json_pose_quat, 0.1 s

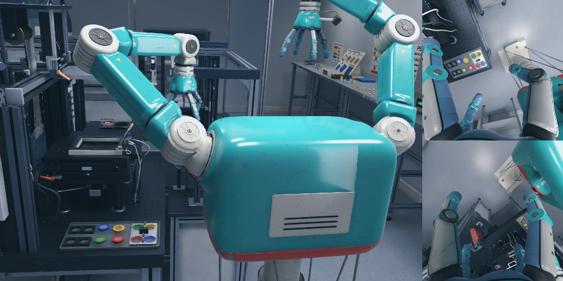R 330 -131 617, 0 0 -100, 0 100 0, 126, tips 0 -73 123, 72 0 123, 0 72 123, -72 0 123. L 344 243 419, 0 0 -100, 36 -93 0, 67, tips 0 45 123, 96 0 109, 0 -35 123, -96 0 109. Base. Camera -838 364 740, 93 -17 -32, -17 -99 4
{"right": {"position": [0.330, -0.131, 0.617], "rotation": [0.001, -0.001, -1.000, -0.001], "gripper": 0.126, "thumb": [0.000, -0.073, 0.123], "index": [0.072, 0.000, 0.123], "middle": [0.000, 0.072, 0.123], "ring": [-0.072, 0.000, 0.123]}, "left": {"position": [0.344, 0.243, 0.419], "rotation": [0.002, -0.983, -0.185, -0.001], "gripper": 0.067, "thumb": [0.000, 0.045, 0.123], "index": [0.096, 0.000, 0.109], "middle": [0.000, -0.035, 0.123], "ring": [-0.096, 0.000, 0.109]}, "base": [0.000, 0.000, 0.000]}

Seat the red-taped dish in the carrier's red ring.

{"right": {"rotation": [0.000, -0.001, -1.000, 0.000]}, "left": {"position": [0.333, 0.269, 0.366], "rotation": [0.002, -0.973, -0.232, 0.000], "gripper": 0.054, "thumb": [0.000, 0.034, 0.123], "index": [0.095, 0.000, 0.109], "middle": [0.000, -0.030, 0.123], "ring": [-0.095, 0.000, 0.109]}}
